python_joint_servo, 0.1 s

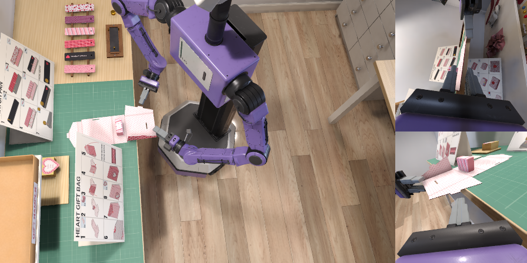R joints 30 61 63 111 -107 74 111, 294 -168 -13, 84 48 -26, 50 -87 0, 0. L joints 0 38 124 90 -7 -44 -43, 328 4 3, 27 -96 -1, -1 1 -100, 24. Torso joints 826. Base. Camera 674 524 1638, -29 -23 -93, -78 62 9
right.servo_j([0.528, 1.070, 1.104, 1.939, -1.867, 1.291, 1.939])
right.gripper.move(0.000)
left.servo_j([-0.003, 0.665, 2.162, 1.578, -0.129, -0.767, -0.744])
left.gripper.move(0.024)
torso.move(0.826)
base.move(0.000, 0.000, 0.000)

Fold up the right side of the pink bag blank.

left.servo_j([-0.002, 0.665, 2.161, 1.576, -0.128, -0.768, -0.743])
left.gripper.move(0.002)
